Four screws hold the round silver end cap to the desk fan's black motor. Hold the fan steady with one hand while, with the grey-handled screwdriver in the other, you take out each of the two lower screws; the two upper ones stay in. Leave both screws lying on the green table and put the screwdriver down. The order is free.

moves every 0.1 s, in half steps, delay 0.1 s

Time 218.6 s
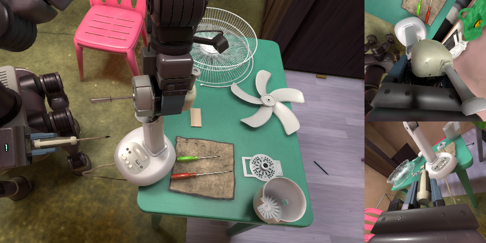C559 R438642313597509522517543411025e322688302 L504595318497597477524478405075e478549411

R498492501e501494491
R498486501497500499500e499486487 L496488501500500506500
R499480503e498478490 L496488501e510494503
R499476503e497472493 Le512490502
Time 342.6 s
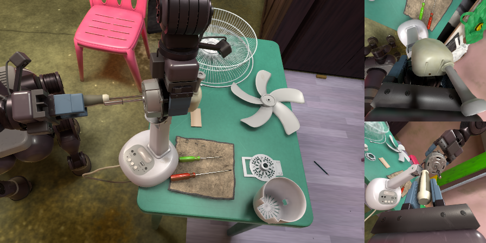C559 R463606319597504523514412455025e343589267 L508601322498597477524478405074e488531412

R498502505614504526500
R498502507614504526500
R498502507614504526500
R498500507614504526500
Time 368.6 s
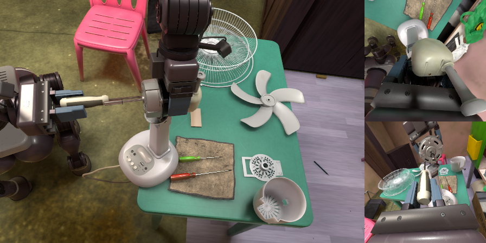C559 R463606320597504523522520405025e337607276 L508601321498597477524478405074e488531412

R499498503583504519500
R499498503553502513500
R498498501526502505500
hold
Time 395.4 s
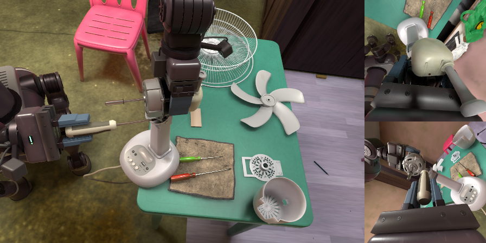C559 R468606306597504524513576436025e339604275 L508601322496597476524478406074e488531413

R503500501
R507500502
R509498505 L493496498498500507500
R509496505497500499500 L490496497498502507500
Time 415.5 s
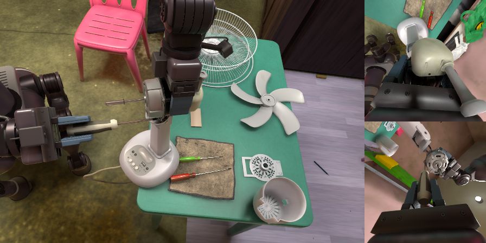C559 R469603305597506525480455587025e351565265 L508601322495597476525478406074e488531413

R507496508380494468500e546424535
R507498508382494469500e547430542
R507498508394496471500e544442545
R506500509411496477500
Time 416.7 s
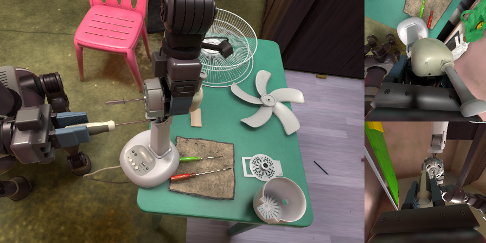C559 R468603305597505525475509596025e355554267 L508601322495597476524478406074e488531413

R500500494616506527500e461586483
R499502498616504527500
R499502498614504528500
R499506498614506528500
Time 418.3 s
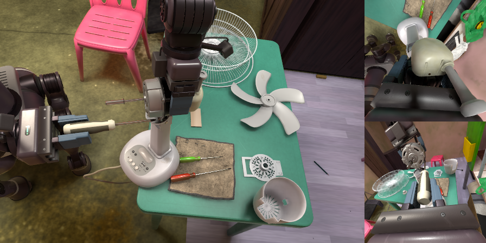C559 R468606305597504523522518404025e339600272 L508601322495597476524478406074e488531413

R499496503588502521500
R498498501555502513500
R500498500526502507500
hold
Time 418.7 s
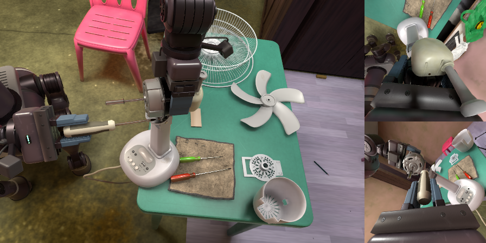C559 R468605306597504524513574434025e339602273 L508601322495597476524478406074e488531413

R500498500
hold
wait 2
R503500503
R508500503 L496496500
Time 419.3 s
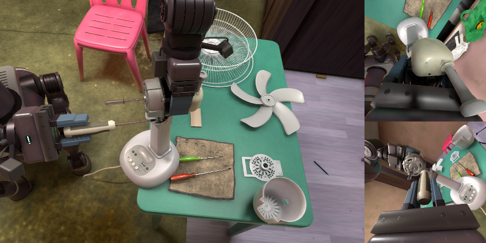C559 R468605306597505524512576436025e339602273 L508601322495597476524478406074e488531413

R510498504 L493496498
R509498505497500499500 L490496497
R508498503478500494500 L488496496500502504500
R508500503456498487500
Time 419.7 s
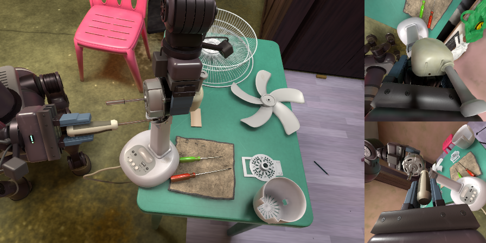C559 R469606306597505524512576436025e340601273 L508601322495597476525478406074e488531413

R509500501431496482500
R509500501409496478500
R508498499393494474500
R508498499383494471500
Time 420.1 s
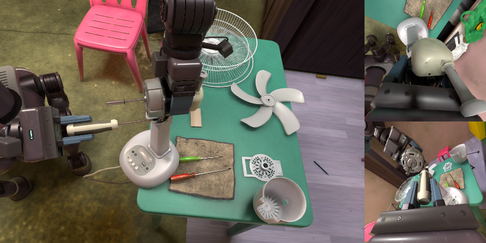C559 R469606306597505524520538410025e340600273 L508601322495597476526478406074e488531413

R510496498379494471500
R510496498379494471500
R510494498379492471500
R508492499380494470500
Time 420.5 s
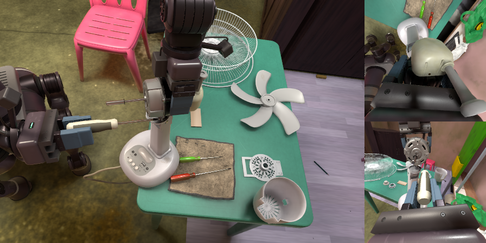C559 R469606305597505524523455414025e341596271 L508601322496597476525478406074e488531413

R509492501380494470500
R509490501378494469500
R508490503378494469500e519452488
R506488504380494470500e526430483
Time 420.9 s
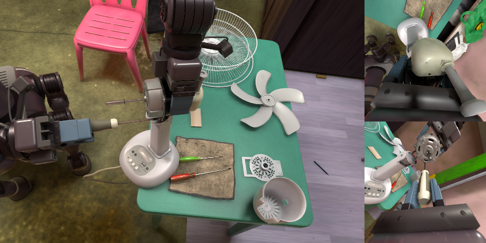C559 R470605304597505525510402480025e342591268 L508601322496597476525478406074e488531413

R506488504380494470500e531416486
R505490502380492468500e534410493
R506492504380494468500
R506492504380494468500
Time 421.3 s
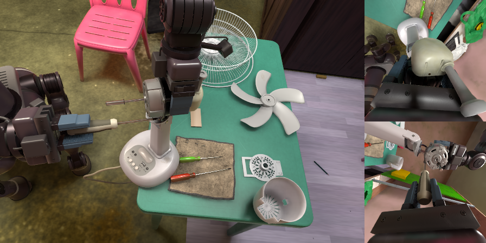C559 R469604304597505525489421560025e347574264 L508601322496597476525478406074e488531413

R507494506380494468500e544414519
R507496506380494468500e546418529
R507496508378496469500e547422537 L490496496498504507500
R506498510380496470500e547430542
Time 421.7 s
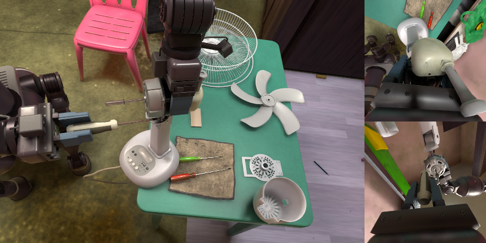C559 R469604305597505525475497597025e355556267 L508601322496597476525478406074e488531413

R506498510395496473500e543444543
R505500507413494476500e535458540 L488496496
R498498501447496487500e517474521 L490496497
R490498497485498495500 L493496498500502504500
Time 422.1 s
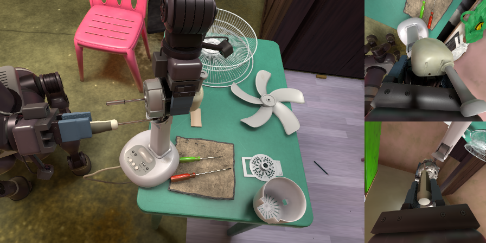C559 R469604306597505524479567571025e363543274 L508601322496597476525478406074e488531413

R491496493542500509500 L495496498
R496498489588504521500e465544460
R498496490610506527500e460558460
R499496492614506528500e460564464
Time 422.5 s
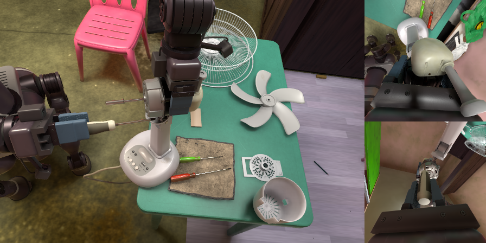C559 R468604306597505525476549584025e359547271 L508601322496597476524478406074e488531413

R499498492616506527500e460572469
R499502492616506527500e460580475
R500500494616506527500e461584483
R499500498614506528500
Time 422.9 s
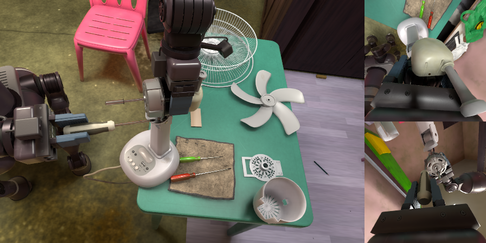C559 R468603304597505525479467592025e351561264 L508601322496597476524478406074e488531413

R500502500614506528500e466592501
R499506498615506525500
R499508498615506525500
R499506498614506528500
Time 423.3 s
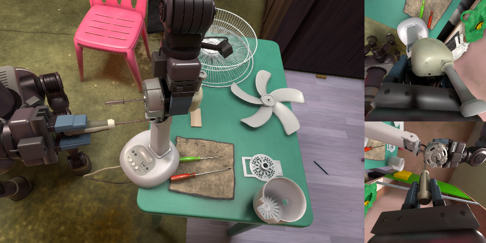C559 R468604304597505525495407537025e344580264 L508601322496597476524478406074e488531413

R499504503614506528500
R500506504614506528500
R498506505614506526500
R497504503614506526500
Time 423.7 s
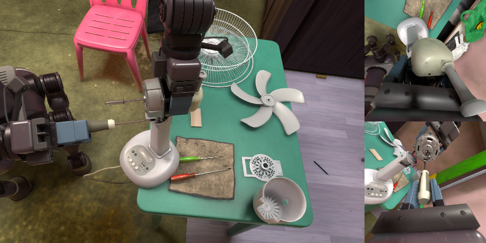C559 R468605304597504524515412456025e341593268 L508601322496597476524478406074e488531413

R498504505614506526500
R498502507614504528500
R497500508614504528500
R496498506614506528500
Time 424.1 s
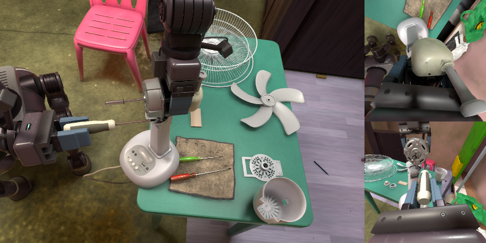C559 R468606305597504524524477406025e340599271 L508601322496597476524478406074e488531413

R498498505614506528500e498512505
R500498504609506525500
R499496503584504521500
R498496501555502513500 L496496500500500504500
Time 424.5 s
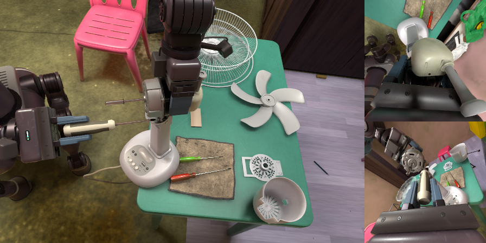C559 R468606306597504524517557420025e339602272 L508601322496597476524478406074e488531413

R498496501526500505500
hold
R500500500500500500500 L497496499
hold
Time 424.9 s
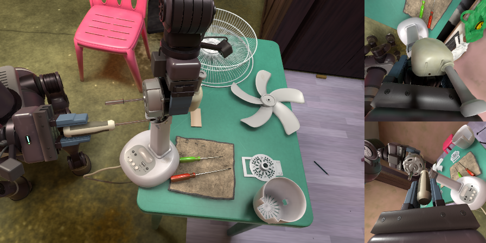C559 R468605306597505524512576436025e339602273 L508601322496597476524478406074e488531413

hold
R503498503
R508498503
R509498505 L493496498
R509498505497500499500 L490496497498502507500
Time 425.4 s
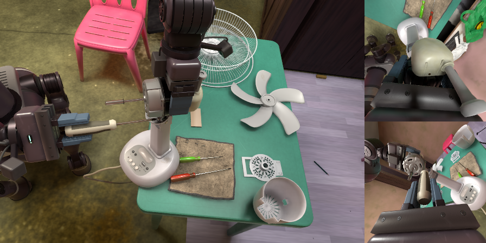C559 R469605306597505524512576436025e340602273 L508601322496597476524478406074e488531413

R508500503480500493500
R508500503456498487500
R507500502428496481500
R506500500408496479500
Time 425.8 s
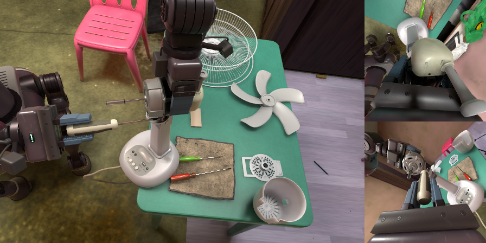C559 R469606306597504524515565426025e340602274 L508601322495597476525478406074e488531413

R508500499393494474500
R507500497385494470500
R509496496380494470500
R507494497380494470500
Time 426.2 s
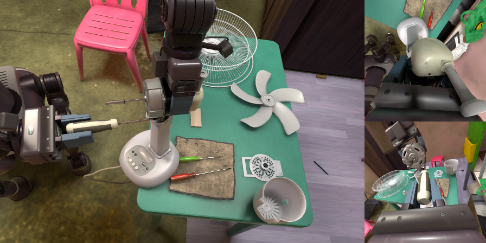C559 R469606305597504524524497403025e340599272 L508601322495597476525478406074e488531413

R508492499379496471500
R508492499380494468500
R508492499380494468500e513472495
R507490502380494468500
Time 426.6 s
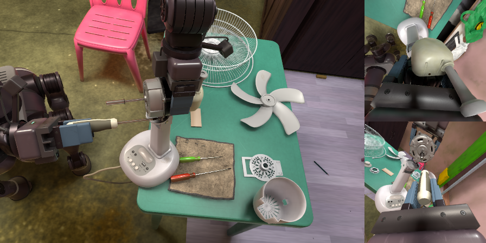C559 R469606304597505525519421441025e341594269 L508601322495597476525478406074e488531413

R506488504380496468500
R507488506380494468500
R506488504380494468500e530424488
R506490504380494468500e536412492
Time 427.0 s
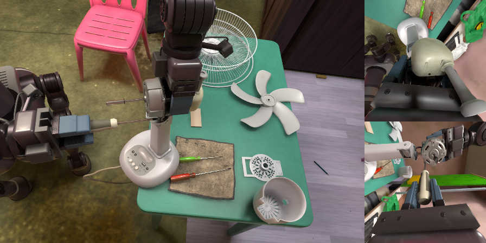C559 R469604304597505525500403522025e344583266 L508601322495597476525478406074e488531413

R506490504380494468500e539408502
R506492504380494468500e541412512
R505492507380494468500e543414522
R506494509380494468500e544422530
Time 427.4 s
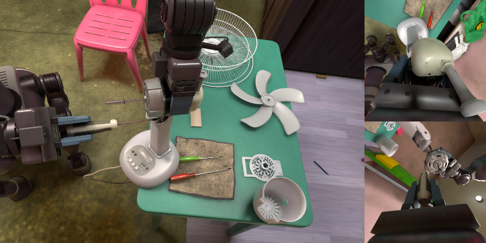C559 R469604305597505525480455587025e351564265 L508601322495597476525478406074e488531413

R506496509378494469500e544428536
R506498510380494468500e544436541
R506500510394494471500e543446543
R506500509413494476500
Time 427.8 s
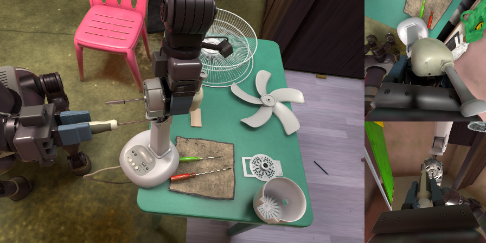C559 R469604306597505524476540588025e359548271 L508601322495597476525478406074e488531413

R499498503447496487500 L490496497500502504500
R490498497486498497500 L492496497
R491496493542500509500 L495496498
R496498489588502521500e466542462
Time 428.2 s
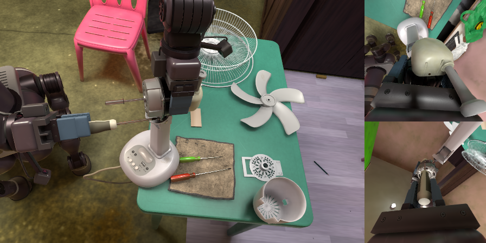C559 R468604307597505524480573565025e363542275 L508601322496597476525477406074e488531413

R498498490612504527500e460556460 L497496497500500504500
R499496492614506528500e460564464
R499498492614506528500e460572469
R499498492614506528500e460578475
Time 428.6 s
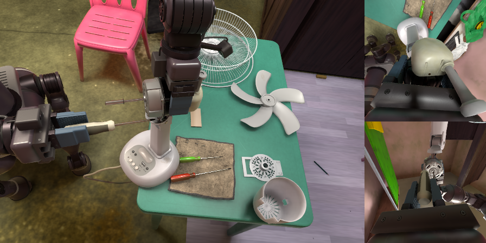C559 R468604305597505525475509596025e355553267 L508601322496597476524478406074e488531413

R498502494616506527500e461584483
R499502498616506527500
R500502500616504527500e466592501
R500504500614504528500
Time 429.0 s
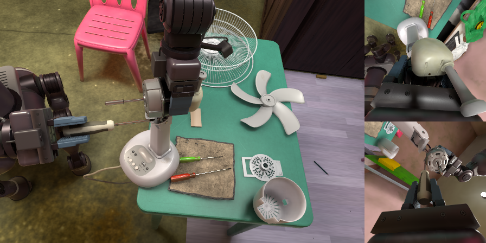C559 R468604304597505525485431571025e347570263 L508601322496597476524478406074e488531413

R499506498614506528500
R499506498614506528500
R498506501616506527500
R499506503614506526500
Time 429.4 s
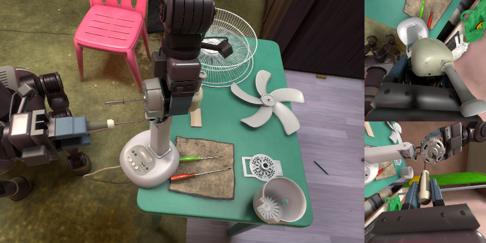C559 R468605303597505525506400496025e342588266 L508601322496597476524478406074e488531413

R500504504614506526500
R498504505614506528500
R498504505614504528500
R498502505614504526500
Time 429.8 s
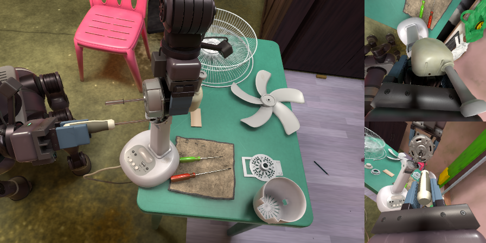C559 R468606304597504524521439424025e340596270 L508601322496597476524478406074e488531413

R498500507614506526500
R497498508612506528500
R498498505612504528500
R497498503609504525500
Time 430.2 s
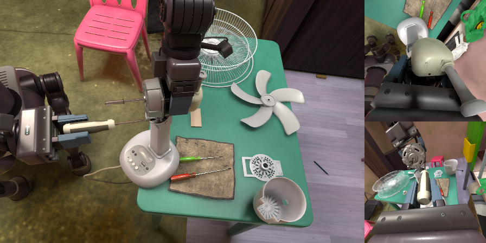C559 R468606305597504524522519404025e339601272 L508601322496597476524478406074e488531413

R499498503585504520500
R499496503555502513500e500502500
R500498500526502507500
hold
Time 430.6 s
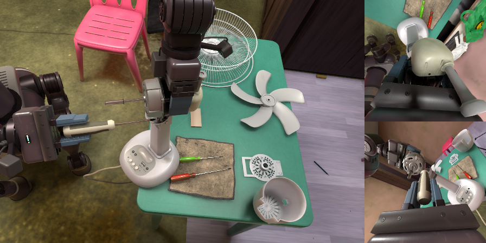C559 R468605306597504524513574434025e339603273 L508601322496597476524478406074e488531413

hold
R498498501
hold
R503500501
R510500503
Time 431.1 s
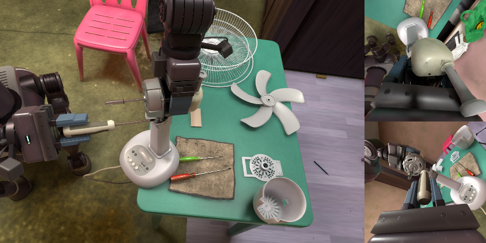C559 R468605306597504523512576436025e339603273 L508601322496597476524478406074e488531413

R510498504 L493496498
R509498505497500499500 L491496499498502507500
R508498503479498495500 L488496496
R507500502455498490500
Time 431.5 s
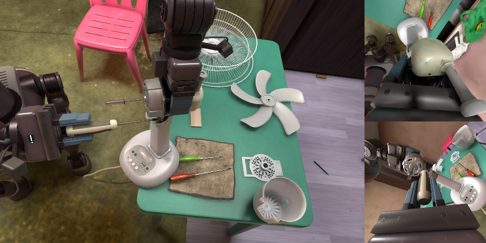C559 R469606306597505523512576436025e340602274 L508601322495597476525478406074e488531413

R508500499429496483500
R509502501409496476500
R508500499393494474500
R508498499386494472500 L488496496
